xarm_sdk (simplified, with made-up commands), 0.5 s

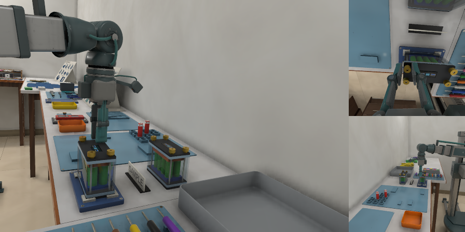R 268 -514 914, 0 0 -100, -99 -11 0, 22. Base. Camera -307 -379 1086, 84 -50 -19, -50 -86 9
arm.set_servo_cartesian([267.7, -514.5, 913.7, -180.0, -0.2, -83.8])
arm.set_gripper_position(194)
base.move(0.0, 0.0, 0.0)

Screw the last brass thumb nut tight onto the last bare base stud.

arm.set_servo_cartesian([267.9, -514.5, 913.8, -179.9, -0.3, -83.8])
arm.set_gripper_position(86)
base.move(0.1, 0.0, 0.0)
